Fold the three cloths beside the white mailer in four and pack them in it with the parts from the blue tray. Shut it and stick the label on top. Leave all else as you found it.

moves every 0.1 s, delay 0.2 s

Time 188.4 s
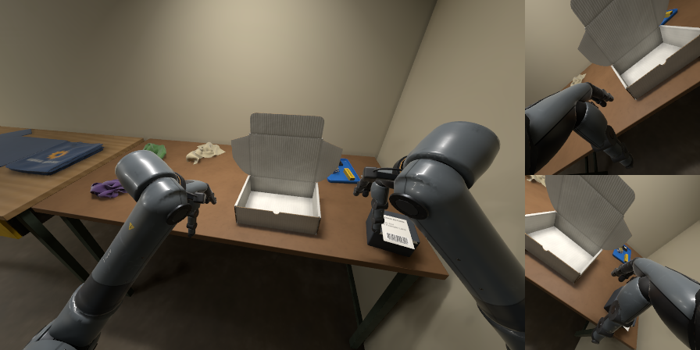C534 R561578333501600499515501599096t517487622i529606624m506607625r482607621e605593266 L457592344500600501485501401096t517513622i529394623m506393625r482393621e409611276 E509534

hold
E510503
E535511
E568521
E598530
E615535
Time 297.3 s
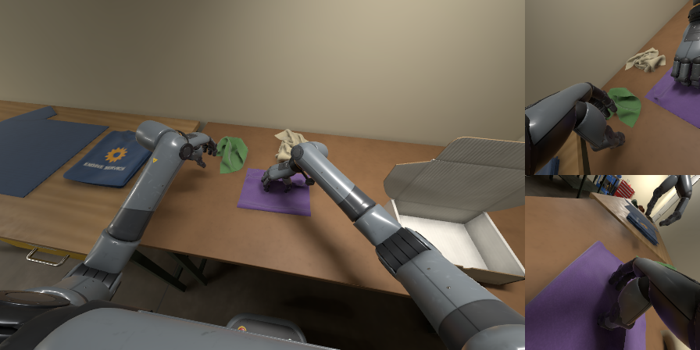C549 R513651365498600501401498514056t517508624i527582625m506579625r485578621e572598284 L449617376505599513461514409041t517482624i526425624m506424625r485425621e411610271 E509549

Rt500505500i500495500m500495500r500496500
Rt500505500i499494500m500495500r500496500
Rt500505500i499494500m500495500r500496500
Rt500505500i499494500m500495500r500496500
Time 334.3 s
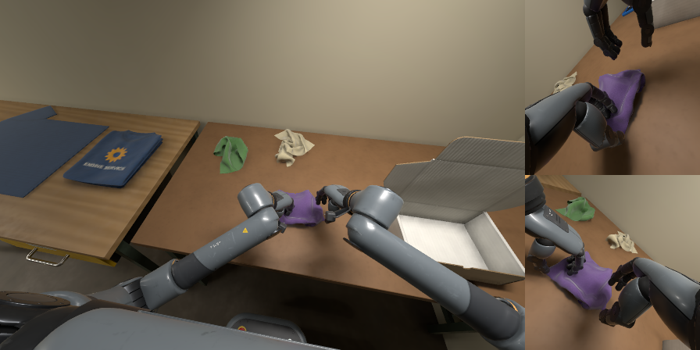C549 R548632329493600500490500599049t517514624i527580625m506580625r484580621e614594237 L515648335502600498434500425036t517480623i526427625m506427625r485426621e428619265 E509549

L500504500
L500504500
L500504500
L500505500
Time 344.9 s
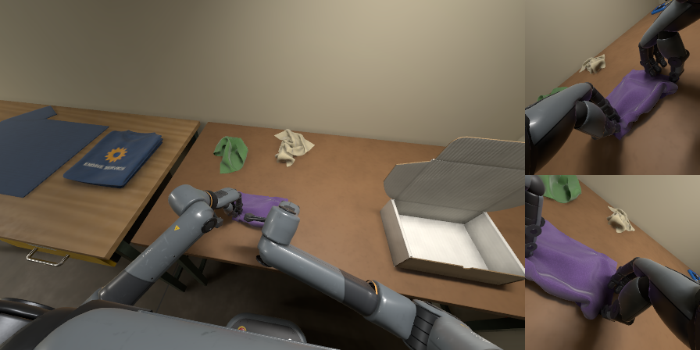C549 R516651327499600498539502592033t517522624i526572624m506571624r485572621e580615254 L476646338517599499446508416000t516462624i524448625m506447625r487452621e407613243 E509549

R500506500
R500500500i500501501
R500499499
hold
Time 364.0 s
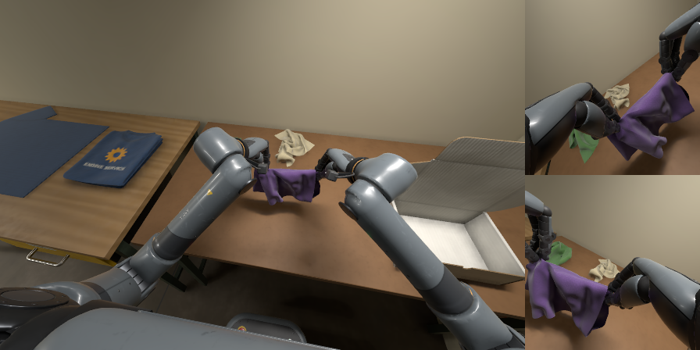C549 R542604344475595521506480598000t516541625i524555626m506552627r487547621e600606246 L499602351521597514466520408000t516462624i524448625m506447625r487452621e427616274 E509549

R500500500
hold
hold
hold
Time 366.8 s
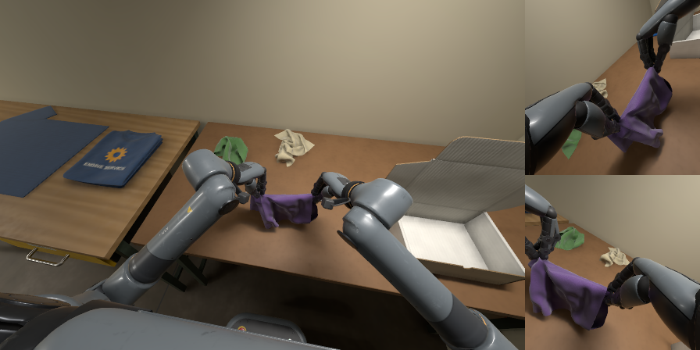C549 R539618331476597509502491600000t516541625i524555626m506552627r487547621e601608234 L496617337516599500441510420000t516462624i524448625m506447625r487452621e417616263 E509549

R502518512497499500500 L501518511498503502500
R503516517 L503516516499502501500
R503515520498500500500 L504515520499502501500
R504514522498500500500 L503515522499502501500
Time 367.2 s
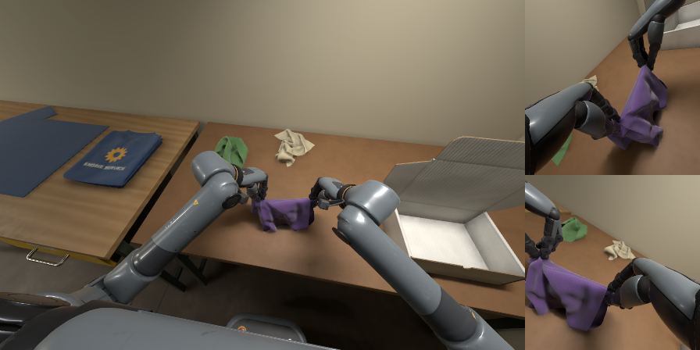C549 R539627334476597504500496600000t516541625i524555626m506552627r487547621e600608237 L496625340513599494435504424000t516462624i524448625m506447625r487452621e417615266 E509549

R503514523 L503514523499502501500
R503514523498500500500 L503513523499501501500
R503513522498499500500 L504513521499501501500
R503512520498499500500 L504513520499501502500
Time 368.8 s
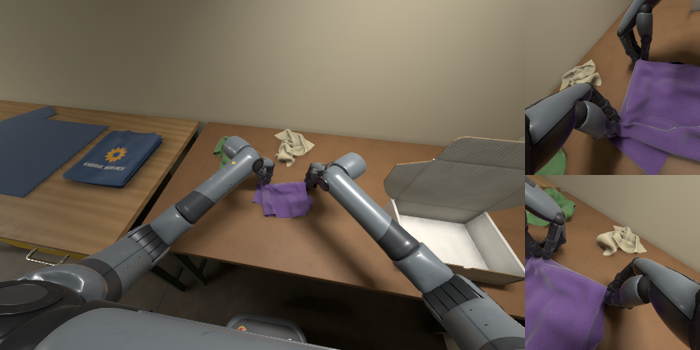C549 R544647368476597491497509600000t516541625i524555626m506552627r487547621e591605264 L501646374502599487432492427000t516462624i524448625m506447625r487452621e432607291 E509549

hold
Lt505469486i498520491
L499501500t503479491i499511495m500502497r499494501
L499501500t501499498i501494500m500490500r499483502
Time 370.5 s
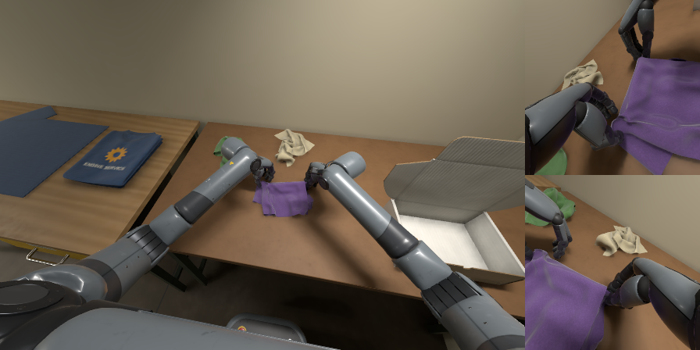C549 R544647368476597491497509600000t516541625i524555626m506552627r487547621e591605264 L500647375504599489432495427034t517479623i526428625m506429625r485428621e430608290 E509549

L496480501503496499500
L495477500504494499500
L494481499504494500500
L494488498503494501500
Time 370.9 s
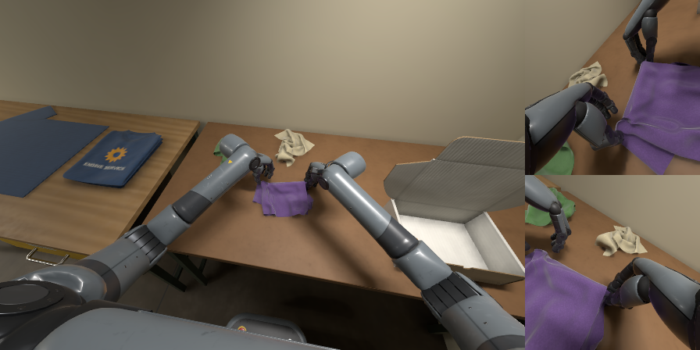C549 R544647368476597491497509600000t516541625i524555626m506552627r487547621e591605264 L499640375505600493435498424034t517479623i526428625m506429625r485428621e429608288 E509549

L493494494502494501500
L492496488501494502500
L491496481501495502500
L490496476501495502500
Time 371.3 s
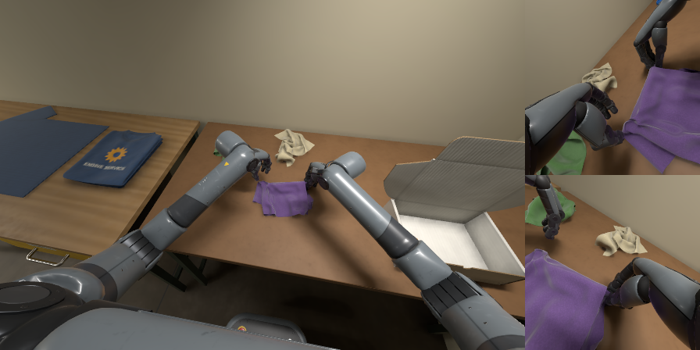C549 R544647368476597491497509600000t516541625i524555626m506552627r487547621e591605264 L495635372504600498443500418034t517479623i526428625m506429625r485428621e426610285 E509549

L489498471501494502500
L488499469501494502500
L490499473500496502500
L493499479500497501500
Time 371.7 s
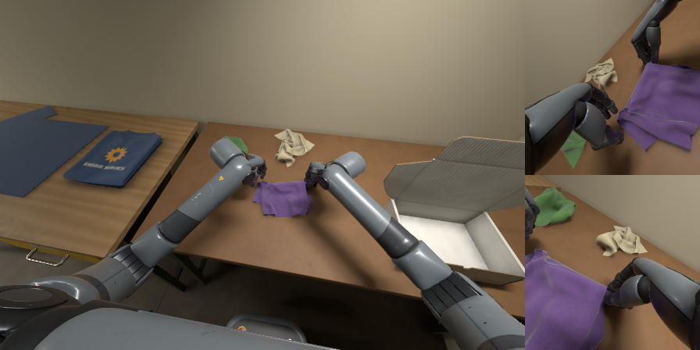C549 R544647368476597491497509600000t516541625i524555626m506552627r487547621e591605264 L490634361501600500450501413034t517479623i526428625m506429625r485428621e421614275 E509549

L496500489
hold
hold
hold
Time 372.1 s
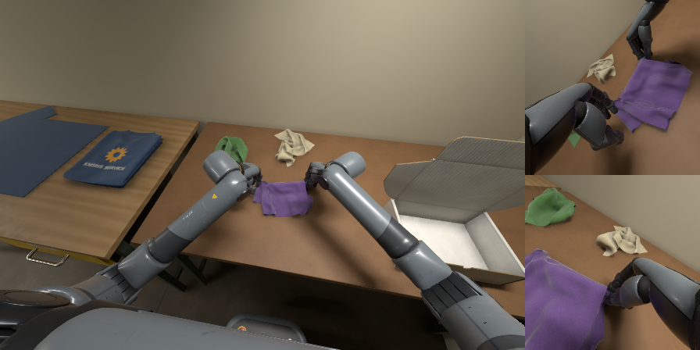C549 R544647368476597491497509600000t516541625i524555626m506552627r487547621e591605264 L488634355501600501453501412034t517479623i526428625m506429625r485428621e419615270 E509549

L504500497500503500500t500498500i500502500m500501500r500501500
L509500493501507499500t500496499i500504499
L513500489502511498500t500498500i500502500r500501500
L516501487503514497500
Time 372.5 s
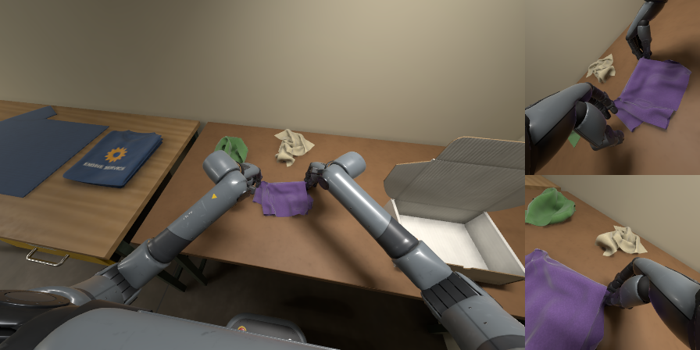C549 R544647368476597491497509600000t516541625i524555626m506552627r487547621e591605264 L490634354501600501449501414031t517477623i526430625m506429625r485429621e419615270 E509549

L516503487503515497500i500499500
L515504487503515497500
L514504488503515496500
L513504489503516496500
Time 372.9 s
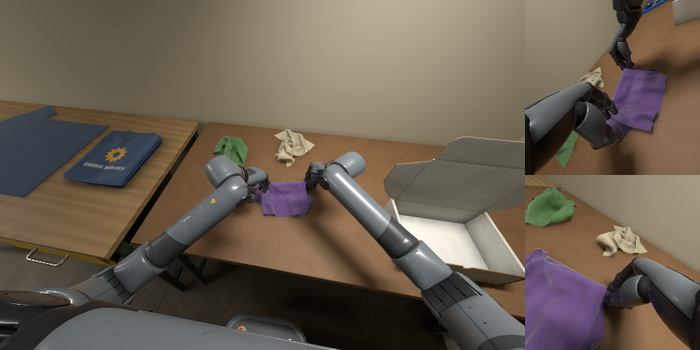C549 R544647368476597491497509600000t516541625i524555626m506552627r487547621e591605264 L496635349505600504433506426030t517476623i526430625m506430625r485429621e417614268 E509549

L511505490503516496500
L510506491503515497500
L509508492503515497500
L509509493503515496500
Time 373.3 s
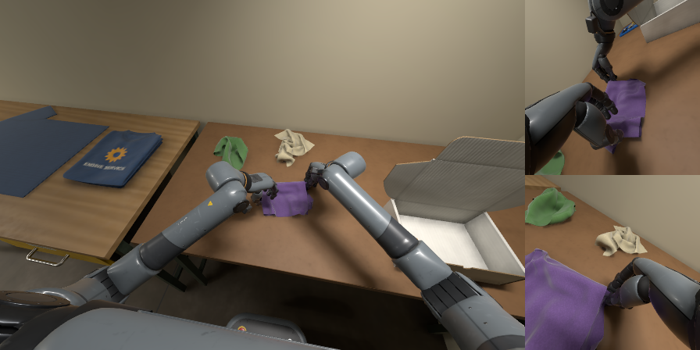C549 R544647368476597491497509600000t516541625i524555626m506552627r487547621e591605264 L503638344511599507417514446030t517476623i526430625m506430625r485430621e413613268 E509549

L507513493502514494500
L505517494502513494500
L504517495502510495500
L503512497501507496500
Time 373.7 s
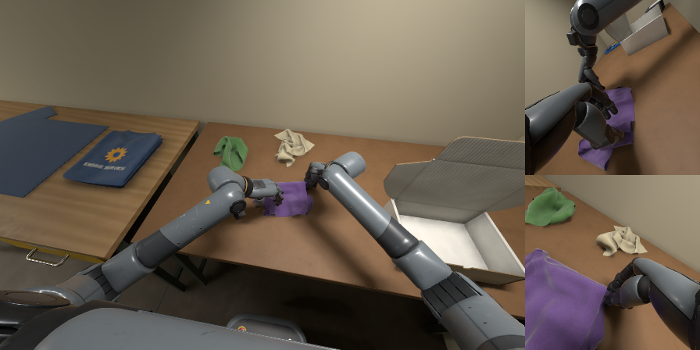C549 R544647368476597491497509600000t516541625i524555626m506552627r487547621e591605264 L506642342519598508409521463030t517476623i526430625m506430625r485430621e410611269 E509549

L501507498
L500502500500501499500
hold
hold
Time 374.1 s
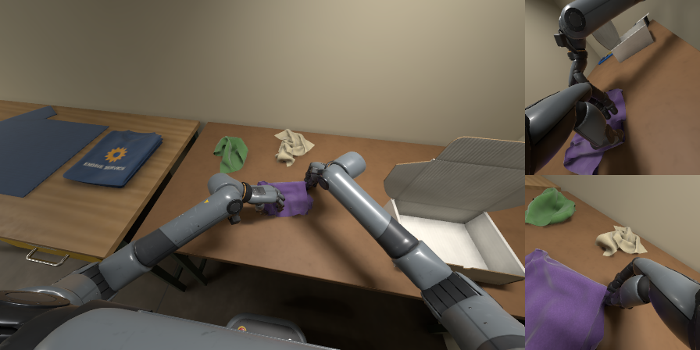C549 R544647368476597491497509600000t516541625i524555626m506552627r487547621e591605264 L507647340524597508407525472030t517476623i526430625m506430625r485430621e409610269 E509549

hold
L500502500
L500503500
L500504500
L500504500
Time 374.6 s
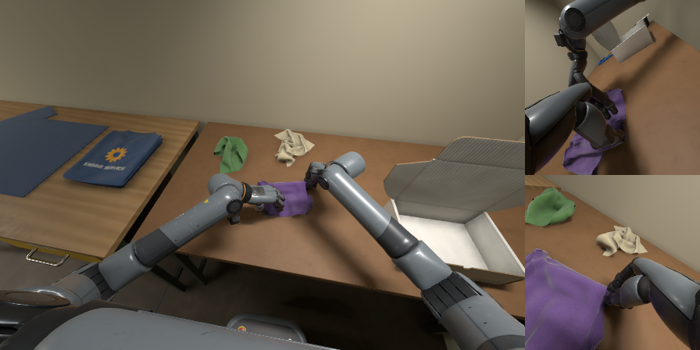C549 R544647368476597491497509600000t516541625i524555626m506552627r487547621e591605264 L507647341524597508408525472030t517476623i526430625m506430625r485430621e410610269 E509549

L500505499
L500505499
L500500500
hold
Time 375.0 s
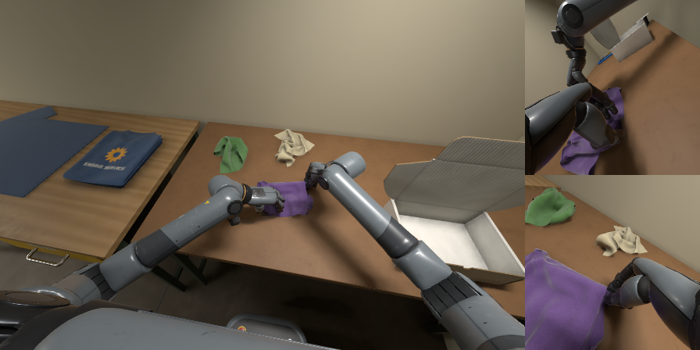C549 R544647368476597491497509600000t516541625i524555626m506552627r487547621e591605264 L507649341524597508408525472029t517476623i526430625m506430625r485430621e410610269 E509549

Lt500502501
hold
hold
Lt500501500
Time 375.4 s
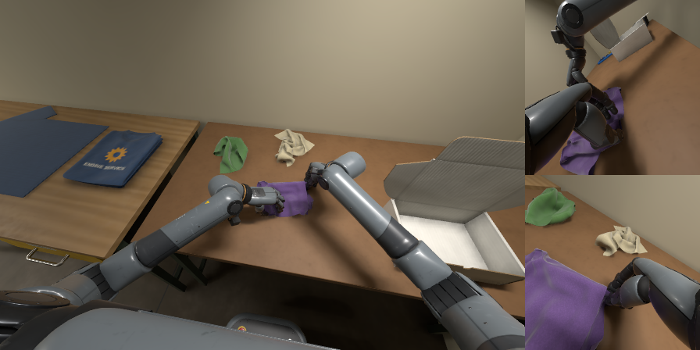C549 R544647368476597491497509600000t516541625i524555626m506552627r487547621e591605264 L507649341524597507408525472030t517476624i526430625m506430625r485430621e410610269 E509549

hold
L499501500t500502500
L497501500
L494501500
L492501501
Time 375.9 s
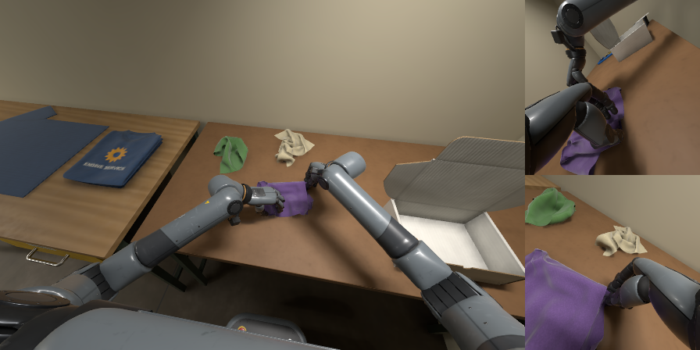C549 R544647368476597491497509600000t516541625i524555626m506552627r487547621e591605264 L507649341524597508407525472029t517476624i526430625m506430625r485430621e409610269 E509549

L491502501t500503500
L491502501
L491502501
L491503501t500504501
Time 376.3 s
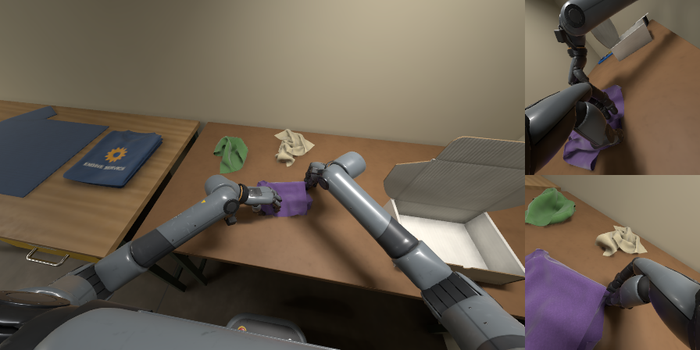C549 R544647368476597491497509600000t516541625i524555626m506552627r487547621e591605264 L503649341524597508408525472028t517475623i526430625m506430625r485430621e407609268 E509549

L491503502t500505501
L491503502
L490503502t499507501
L490503501
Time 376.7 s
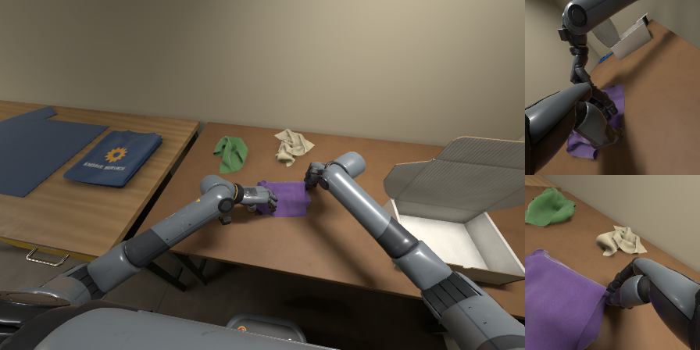C549 R544647368476597491497509600000t516541625i524555626m506552627r487547621e591605264 L500649342524597508408525472027t518474623i526430625m506430625r485430621e405608268 E509549

L492503501t499508501
L493504501
Lt499509501
hold
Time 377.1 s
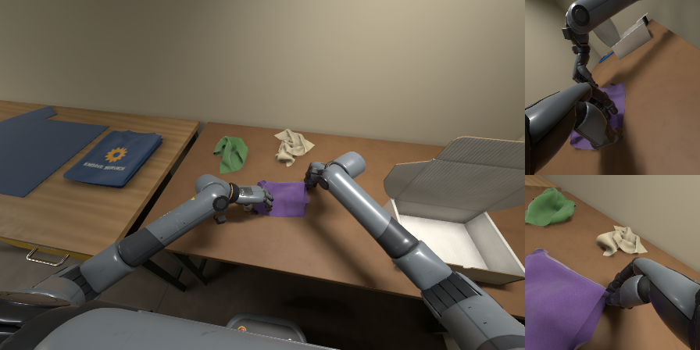C549 R544647368476597491497509600000t516541625i524555626m506552627r487547621e591605264 L497649342524597508408526472027t517474623i526430625m506430625r485430621e403607267 E509549

Lt498510501
Lt498511502
hold
L498504500t499511502
Lt499511501
L498505500499500503500t499512501
L499505500498500505500
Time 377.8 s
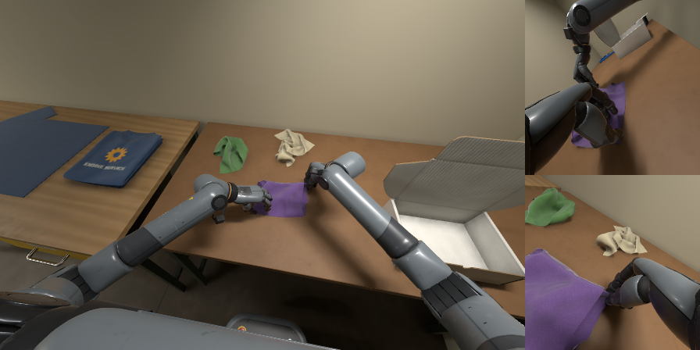C549 R544647368476597491497508600000t516541625i524555626m506552627r487547621e591605265 L496649343524597508407525472028t517475624i526430625m506430625r485430621e403606267 E509549

L499505499497500507500
L499505499497500510500t499512501
L500505498496500511500
L500505499496500511500
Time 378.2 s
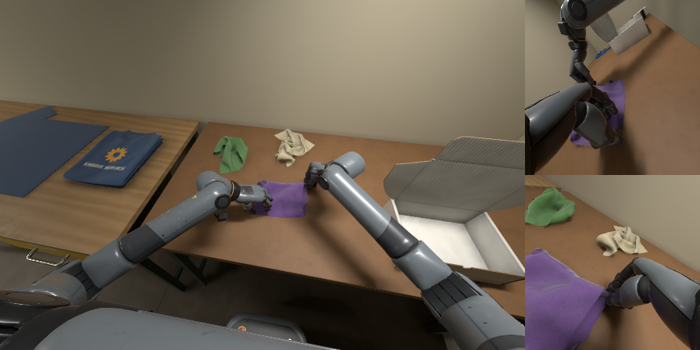C549 R544647368476597491497509600000t516541625i524555626m506552627r487547621e591605264 L496649342512599504405513471032t516478624i526430625m506430625r485430621e404606271 E509549

L500504499497500509500t500508500
L500504499498500507500t500505500
Lt501500500
Lt501495500
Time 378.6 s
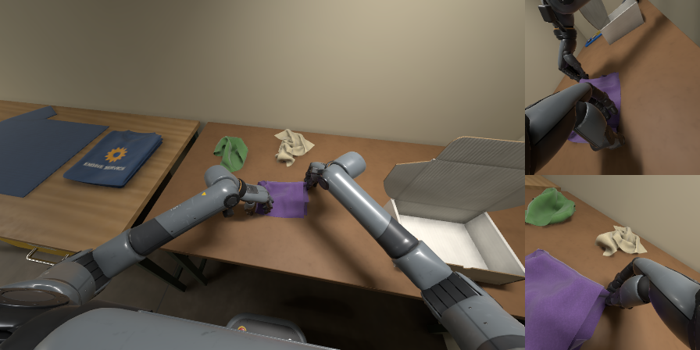C549 R544647368476597491497509600000t516541625i524555626m506552627r487547621e591605264 L495650342500600500404500471039t516486624i526430625m506430624r485430621e407605275 E509549

Lt501492499
Lt500493499
L500502500499500501500
Lt500497500i500503500m500503500r500504500
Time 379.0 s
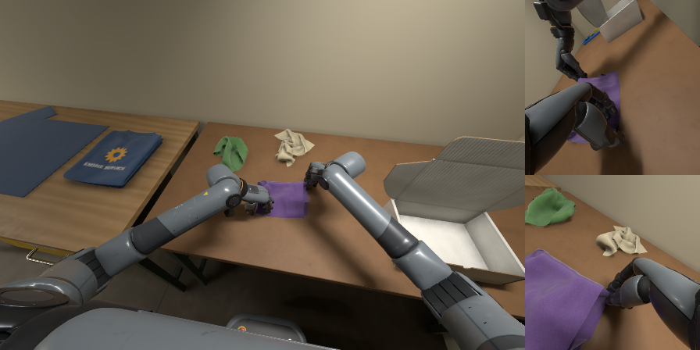C549 R544647368476597491497509600000t516541625i524555626m506552627r487547621e591605264 L496650342500600500404501471032t517479624i526430625m506430624r485430621e407605276 E509549

Lt500495500i500505500m500505500r500505500
Lr500505500
Lt500496500i500505500m500504500r500505500
Lt500496500i500505500m500504500r500505500
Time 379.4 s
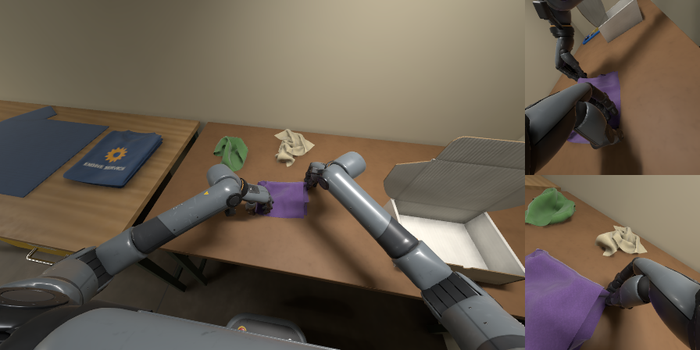C549 R544647368476597491497509600000t516541625i524555626m506552627r487547621e591605264 L496650342500600500404500471023t517474623i525434625m506434624r486434621e407605276 E509549

Lt500496500i500505500m500504500r500505500
L499503500t500496500i500505500m500504500r501506500
Lt500496500i500505500m500504500r501506500
Lt500496500i499505500m500504500r501506500
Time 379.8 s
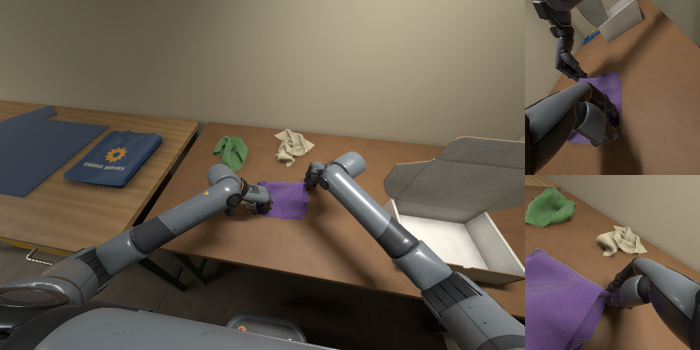C549 R544647368476597491497509600000t516541625i524555626m506552627r487547621e591605264 L496650342500600500404500471013t517469624i525440625m506439624r486441621e407605276 E509549

Lt500495500i499506500m500504500r501506499
Lt500495500i499506500m500504500r501506499
Lt500495500i499507499m500504500r501506500
Lt500495500i499507499m500504501
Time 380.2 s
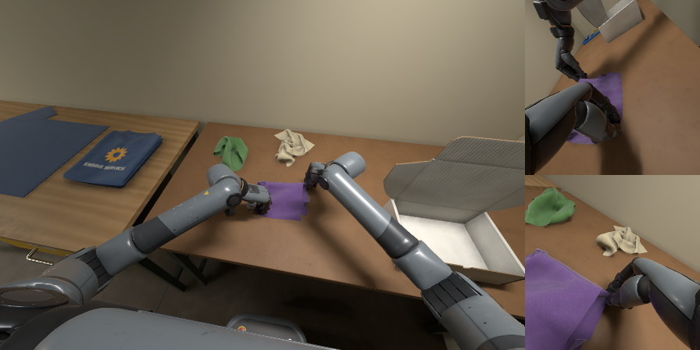C549 R544647368476597491497509600000t516541625i524555626m506552627r487547621e591605264 L496650342500600500404500471004t517464624i524445625m506443624r487447621e407605276 E509549

Lt500495500i499506499m500504501r500504500
Lt500494500m500505500
L499503500t500493500m500506500
Lm500501499
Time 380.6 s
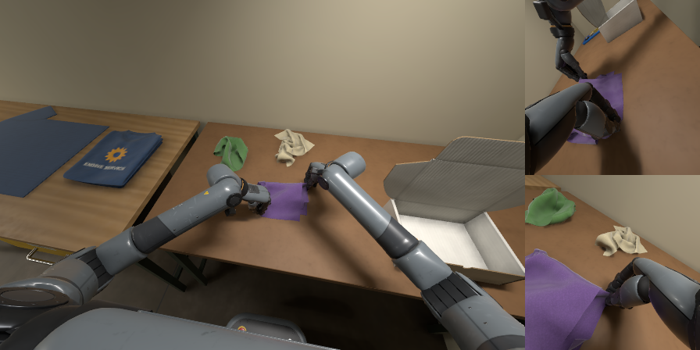C549 R544647368476597491497509600000t516541625i524555626m506552627r487547621e591605264 L496650342500600500404500471000t516461624i524450625m506447625r487452621e407605276 E509549

Lt501487495i499507497m500504498
L498503500t502480492i499512495m500506497
Lt503477490i499514494m500508497
Lt504480492
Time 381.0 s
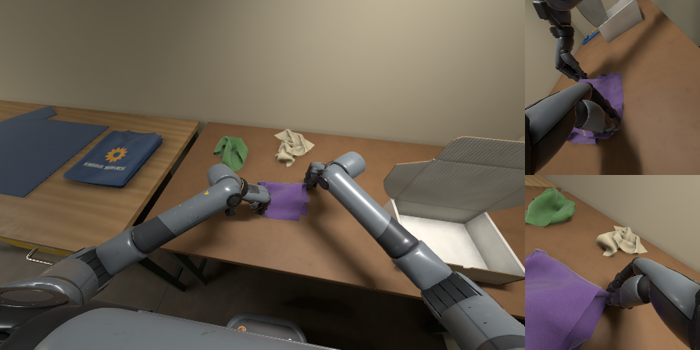C549 R544647368476597491497509600000t516541625i524555626m506552627r487547621e591605264 L496650342500600500404500471000t515457624i524450625m506450624r487453621e407605276 E509549

L500502500
hold
L499503500
hold
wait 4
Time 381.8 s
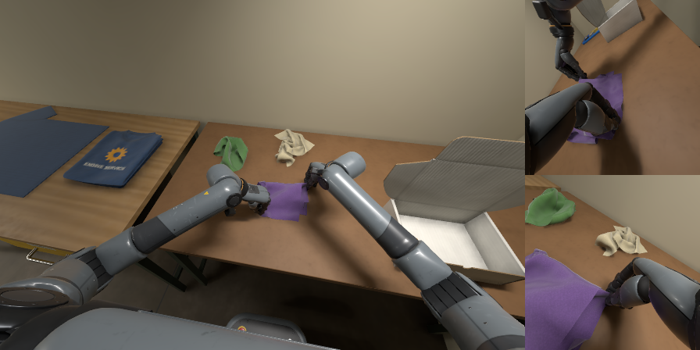C549 R544647368476597491497509600000t516541625i524555626m506552627r487547621e591605264 L496650342500600500404500471000t515456624i524450625m506450624r487453621e407605276 E509549

hold
hold
L500502500
hold
L500503500
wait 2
L499497501
L500490503500499500500
L501481506
L501476508500498500500
L501476510500498500500
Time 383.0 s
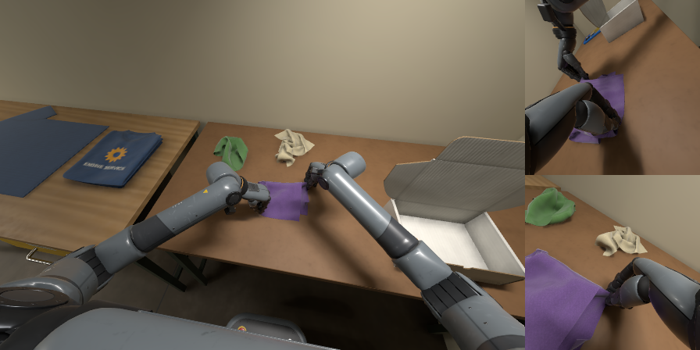C549 R544647368476597491497509600000t516541625i524555626m506552627r487547621e591605264 L496645343500600500405500469000t515456624i524450625m506450625r487453621e407604277 E509549

L502478512500498500500
L502481513500498500500
L503484514500498499500t502501500i500499500m500499500r500496500
L502486516
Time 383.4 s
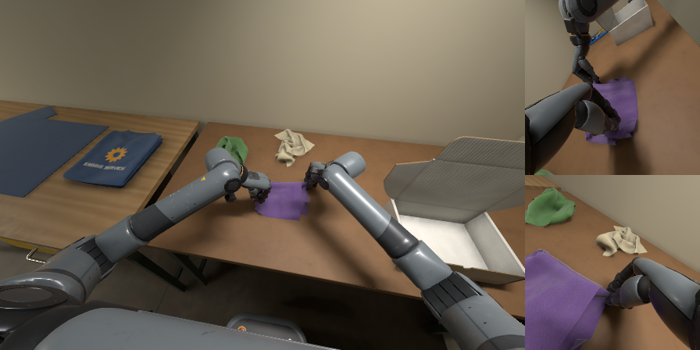C549 R544647368476597491497509600000t516541625i524555626m506552627r487547621e591605264 L496636348500600500406500466000t515456624i524450625m506450625r487453621e408602282 E509549

L502487519500499500500
L503488522500499500500t501497499i500502499
L503490524500498500500t501498499i500502499
L503492525t501498499
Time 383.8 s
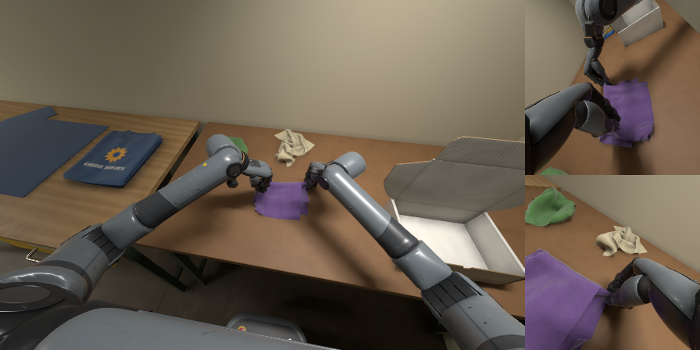C549 R544647368476597491497509600000t516541625i524555626m506552627r487547621e591605264 L497631356500600500406500465000t516458624i524448625m506449625r487449621e411600288 E509549

L502493525t501497499
L502495525500499500500t501496499i500502499m500501499
L503498525i500503499
L503502527
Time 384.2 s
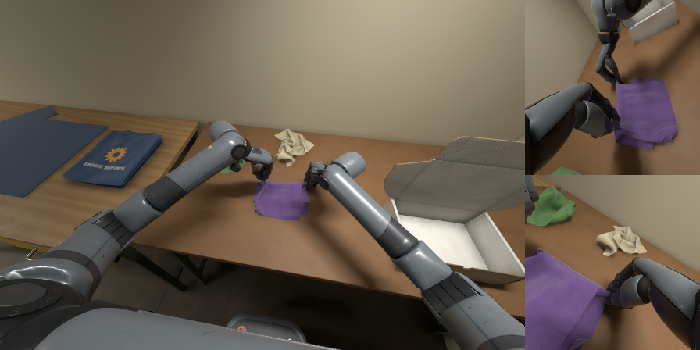C549 R544647368476597491497509600000t516541625i524555626m506552627r487547621e591605264 L498628367500600499407500463000t516458624i524448625m506449625r487449621e416597295 E509549

L503505527i500502499m500501500
L502507520t501497499
L500507509
L498507494
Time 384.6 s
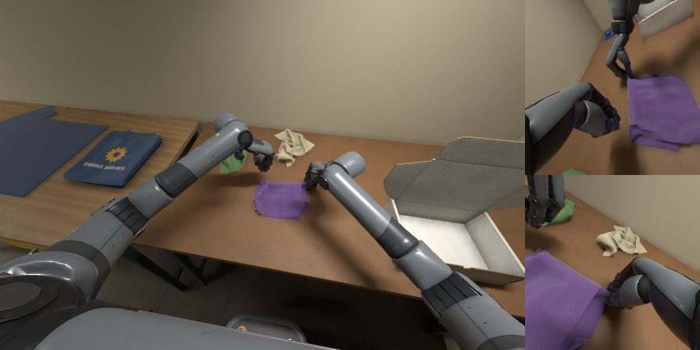C549 R544647368476597491497509600000t516541625i524555626m506552627r487547621e591605264 L499630377500600499407500463000t516458624i524448625m506449625r487449621e422594301 E509549

L496508482
L495509475
L495510473
L495511475
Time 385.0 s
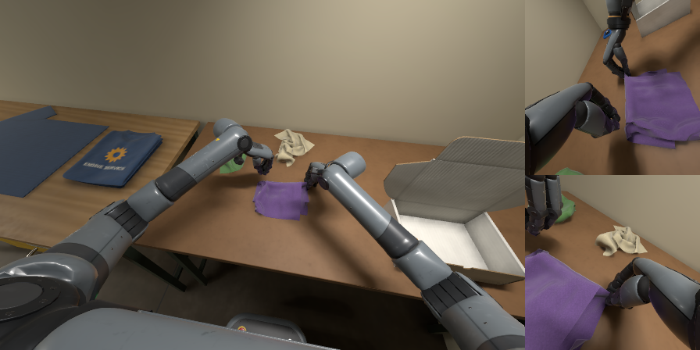C549 R544647368476597491497509600000t516541625i524555626m506552627r487547621e591605264 L498634370501600500407500463000t516458624i524448625m506449625r487449621e419597297 E509549

L496513478i500502500
L497515481
L497516482t500498499
L497518482i500501499
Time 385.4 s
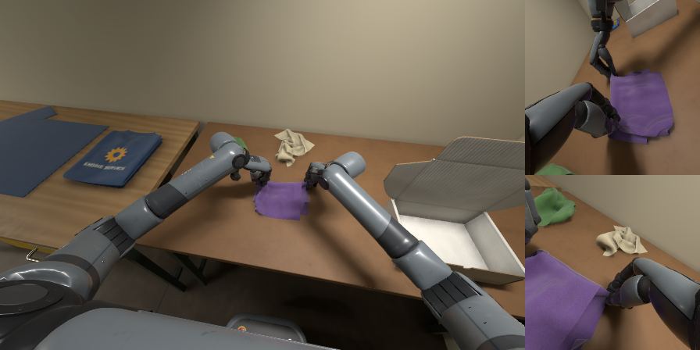C549 R544647368476597491497509600000t516541625i524555626m506552627r487547621e591605264 L496639362500600500407500463000t516458624i524447625m506449625r487449621e414601289 E509549

L498519484i500501499
L499516487t501497499
L499512492t501494498i500505499m500502499r500504500
L499506496t502488496i499510497m500504498
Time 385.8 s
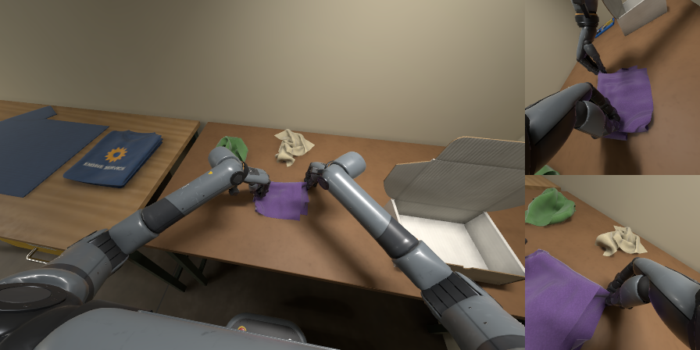C549 R544647368476597491497509600000t516541625i524555626m506552627r487547621e591605264 L495647355500600500407500463000t516458623i524447625m506449625r487449621e411604284 E509549

Lt502482493i499514495m500506497
L500500500t503480493i499514495
Lt504480493
Lt504481493m500505498r500499500
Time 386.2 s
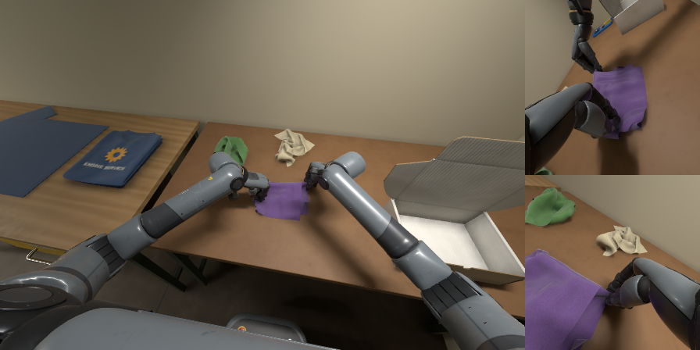C549 R544647368476597491497509600000t516541625i524555626m506552627r487547621e591605264 L495648354500600499407500463000t515457623i524449625m506450624r487453621e411604282 E509549

Rt502511496i500495498m500499497r499507501 L500499500t503491496i500502499m500498499r499493501
R501500500t501492499i501513501m500509498r498520502 L499498500500499500500t502511501i501488501m500483503r498480502
R502499500t501479499i502518499m500519498r498527501 L499497501t501524501i502478500m500481501r498473501
R503499499t501478499i502517499r498519500 L499496500501498500500t501521501i502480500m500486500r498481500
